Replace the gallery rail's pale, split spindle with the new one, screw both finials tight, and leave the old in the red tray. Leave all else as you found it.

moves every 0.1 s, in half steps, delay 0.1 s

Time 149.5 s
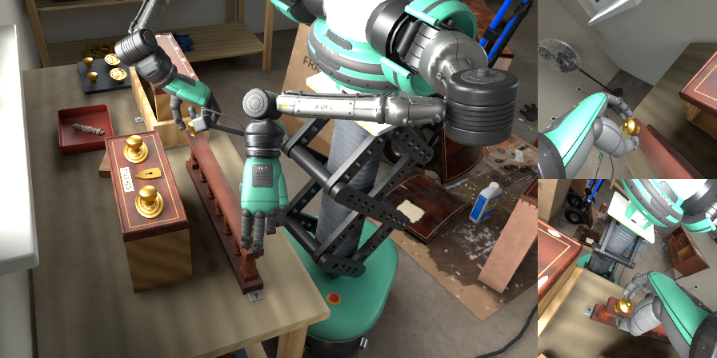C540 R468655481501600499594500534039t515520625i524573626m506574626r490540566l479539560e456597550 L501655399499600500483500598037t515479624i524427625m507427625r490460566l479461560e578588405

R500500500502398503500t500506500i500494500m500494500e527468441 L501502502501398497500t500497500m500504500e426492523
R500498500502444503500t500505500i500494500m500494500 L501498502502444499500t500497500i500504500m500504500
R498498501t500505500i500494500m500494500 Li500504500m500504500
Rt500501500i500499500m500494500 Lt500497500i500504500m500504500
Rt500504499i499496499m500498499 Lt500502500i500504500m500504500
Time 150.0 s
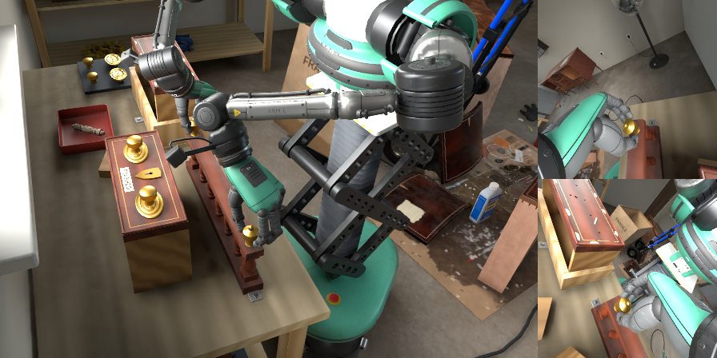C540 R468655481501600500551500586025t515526625i524566626m506566626r490540566l479539560e461593538 L501655399500600500424500565028t515476624i524432625m506432625r490460566l479461560e563588409

Rt501512497i499493498m500495498r500501498l500500498 Li500504500m500504500
R500500500501502502500t502518495i499491497m500493496r500500497l501500497 L500500500500504500500i500499500m500504500
R500500500498538501500i499491497e493500516 L498500501500540500500t500494499i500502499m500502499r500500499l500500499
R498502501498586501500t502517495i498490497m500491496r500500497l501501497 L498500501500586500500t501485497i499506498m500505497r500500497l500500498
R499500503500614500500t502518495i498489497r500500497e475504569 L498498501500612500500t502478494i499510497m499508496l501500497e577488482
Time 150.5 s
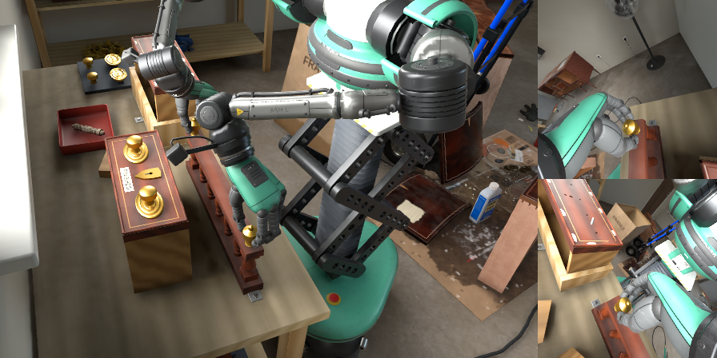C540 R468655481500600500560500580022t515528624i524565626m506564625r490540563l479539557e461593539 L501656399500600500432500573025t515477624i524435625m506437625r490460566l479461560e565587408

R499500503499620498500t503520494i498488497m499490496l500500498 L499498503498620501500t501480495m499509496r500500497
R498500501497622499500t504523493m499489496r500500497l500500498e476496601 L499498503498620501500i498510497m499510496r500500497l501499497e610508488
R498500501497622499500t505523493l500500498 L499498503500620500500i498510497r500500497
R499500503499620498500i498488496r500501497l500501498e493484610 L500498504500618500500r500500497l500500498
R499500503497616499500l500501498 L502498503500614500500r500500497l500500498
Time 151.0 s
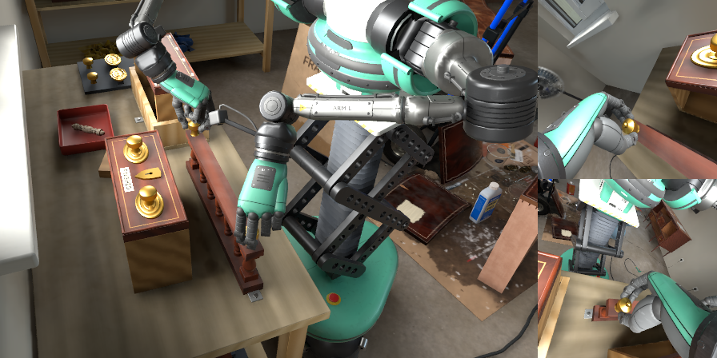C540 R468655481499600500599501484021t514528624i524564626m506564625r490540559l479540554e455593562 L501656399500600501533499594021t516472624i523436625m505437625r490460561l479460555e591588404

R499500503497606499500e509474589 L502498503498606501500
R499498503497594499500m500490496r500501499l500501499 L502498503499594503500t500483495i499511497r500499497l500499498
R499498503497586499500e519454549 L501498502501586502500e526514506
R501498502497576499500 L501498502503574501500
R503498501497564499500t505523492i497487496r499501499l500501499 L501498502503562501500r499499499l500499499
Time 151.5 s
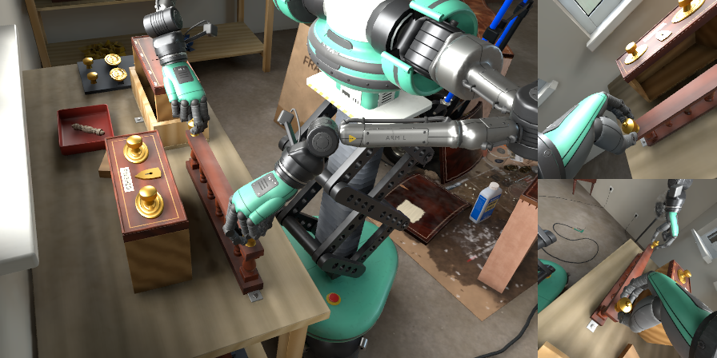C540 R467655481500600501545501411021t514528624i525564626m506563625r490541557l478541552e457585582 L501656400500600499596500528021t515472624i524436625m505436625r491460558l479460553e608595406

R503498501497558499500e523434496 L501498502502558499500
R503498501499556498500e526428485 L501498502500558500500t501484495r499499499l500499499
R503498501500556500500e517456486 L501498502500558500500i498510497r500499499l500499499
R505498502500558500500e501498497 L501498502500558500500t500487497i498508498m501508497
R503498501500560500500e487528501 L501498502500558500500t500488497i498507498r500498499
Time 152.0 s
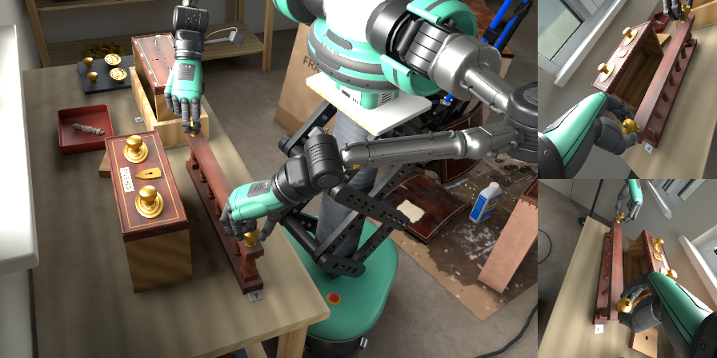C540 R467655481500600500491500400021t514528624i524564626m506564625r490542556l478542551e463570582 L501656400500600500596500473021t515473624i524436625m505436625r490458556l478458551e605595405

R503498501500560500500e481542495 L501498502500558500500
R503498501500576500500e477550476 L503500501499574498500
R502498499500600500500 L503500501499598498500m500507497
R502500499500616500500t506522493r500501500 L502500499500614500500e392500499
R502498499500620500500 L502500499500620500500t502485496i499507498m500508497
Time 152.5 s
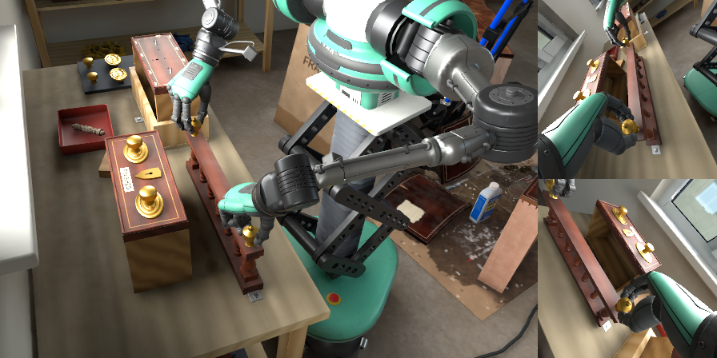C540 R467655482500600500430500429021t515528624i524565626m506564625r490542556l478542551e458578576 L501656400500600500559499419022t514473624i523437625m506436625r490457556l478458551e590595403

R502498499500622500500e510500382 L500500500500622500500t502483495i499509497m500509496e382502518
R499500498502622499500e519500386 L500500500499620498500t502481494i499510497m500510496
R499500498502622499500e523506398 L500500500497620499500
R500500500502620499500t506522493i498488497m499491497e528504411 L500500500497620499500i498509497
R502498499502586499500t503511498i499495499m500496499e525492442 L500500500498586497500t500491498i499504499m500504498
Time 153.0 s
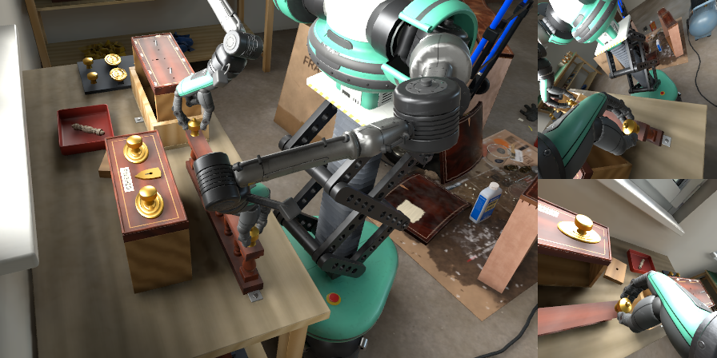C540 R467655482500600499405500531021t514527625i524564626m506563625r490543556l478542551e461578548 L501656400499600501453500412021t516473624i524437625m507437625r490457556l478458551e562595408

R502498499503532501500t501500500i500501500m501500500 L500498500498532497500t499500500i500499500m500499500
R500498500502470499500t500499500m501501500 L500498500497470499500t499501500
R499498498502418499500t501499500i500502500m500502500 L502500499498418501500t499502500i500499500m500498500e542504481
R502498499500390500500t500499500i500502500m500502500 L502500499498388501500t500502500i500498500m500498500
R503498501501382502500t500498500i500504500m500503500e484480589 L502498499500380500500t500503500i500497500m500496500e592498471
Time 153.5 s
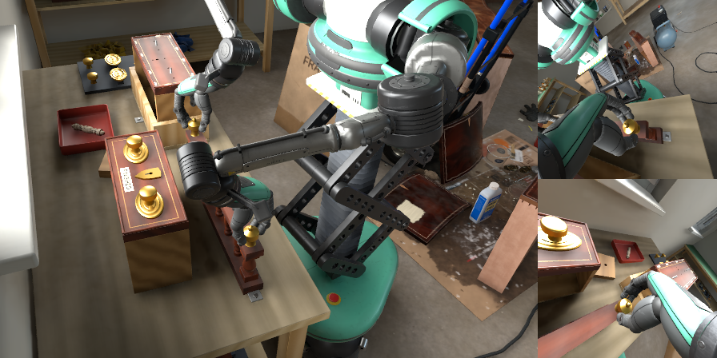C540 R467655481500600500408500539025t515525625i524565626m507565626r490543556l478542551e463575545 L501656400500600500446500416025t515476624i524435625m507435625r490457556l478458551e560595409

R504500503501382502500t500493499i500508499m500508499r500500503l500499501 L502498499500380500500t500505500i500492500m500492500r500501502l500500502
R501498502501382502500t500495499r500499504l501497503e486502614 L502498499500380500500t500503500r500502506l501502505
R501498502500384500500t500497500i500504500m500505500r500497505l501498506 L502498499501382502500r500502504l501503505
R501498502500388500500r500498505l501499504e498518602 L502498499499388503500r500502507l501502505e613498501
R499500503500398500500t500501500r500500504l500500502e506508572 L501498502499398503500l500500503
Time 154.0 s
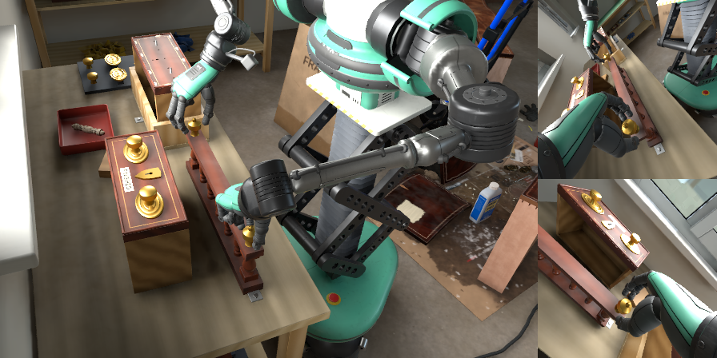C540 R467655481500600500423500436039t515519624i524573625m506573625r490542560l478540554e459574572 L501656400501600500549499413038t515480624i524427625m507427625r490459560l479460555e586595403

R498498501500416500500r500501503l500500502e508498543 L501498502500416504500r500501505l500500503
R497500499500430500500r500500502 L500498500500428504500r500500502
R497500499500436500500r500500502 L500498500501434502500
R497498499497436499500l500500502e488546520 L500498500500434500500
R497498499497434499500r500499501e481572515 L498498501500434500500
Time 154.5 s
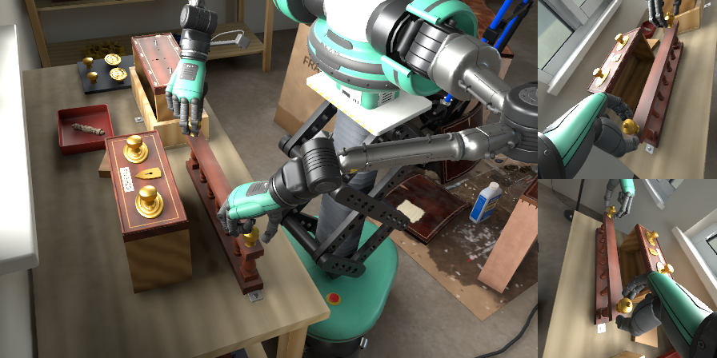C540 R468655481499600501489501401038t515520624i524573626m507574625r490541565l478540557e461575584 L501656400500600500596500473038t515480624i524426625m507427625r490460566l478461559e605595405

R497502502500432500500r500499501 L499498503501434502500
R498502501501428502500l501500501 L501500502500428500500
R500500500501418502500 L500500500500420500500
R502500499500412500500 L499500498500412500500
R500502500500402500500e488528429 L499500498500400500500
